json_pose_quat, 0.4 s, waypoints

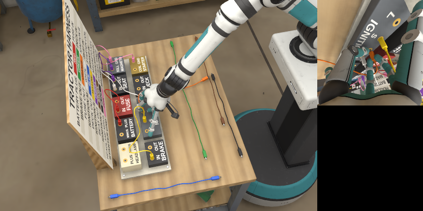R 704 28 67, 47 -17 -86, 81 -30 50, 21, tips 0 -17 147, 112 -36 130, 11 15 147, -11 15 147, -112 -37 130. Base. Camera 731 747 1171, -6 -55 -84, -98 18 -5
{"arm": {"position": [0.704, 0.028, 0.067], "rotation": [0.214, 0.792, 0.553, 0.149], "gripper": 0.021, "thumb": [0.000, -0.017, 0.147], "index": [0.112, -0.036, 0.130], "middle": [0.011, 0.015, 0.147], "ring": [-0.011, 0.015, 0.147], "little": [-0.112, -0.037, 0.130]}, "base": [0.000, 0.000, 0.000]}

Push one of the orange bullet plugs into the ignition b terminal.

{"arm": {"position": [0.703, 0.029, 0.068], "rotation": [0.137, 0.808, 0.565, 0.094], "gripper": 0.006, "thumb": [0.000, -0.017, 0.146], "index": [0.113, -0.036, 0.129], "middle": [-0.005, 0.012, 0.141], "ring": [0.005, 0.013, 0.141], "little": [-0.113, -0.037, 0.130]}}
